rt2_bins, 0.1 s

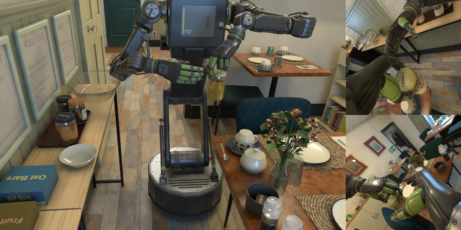R 430 -69 1071, -34 93 -12, 94 34 0, 94, tips 15 -8 124, 21 102 125, 4 102 126, -13 102 121, -28 101 104. L 409 38 1036, 1 0 -100, -58 81 0, 61, tips 15 -10 124, 24 -86 125, 6 -85 125, -11 -42 56, -22 -42 51. Camera 1405 -245 1365, -89 9 -45, 9 100 2

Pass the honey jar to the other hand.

0 128 128 128 128 128 128 4 128 128 128 128 128 128 128 128 128 128 128 128 128 128 128 126 124 143 128 128 123 133 128 128 128 128 128 128 128 128 128 128 128 128 128 128 128
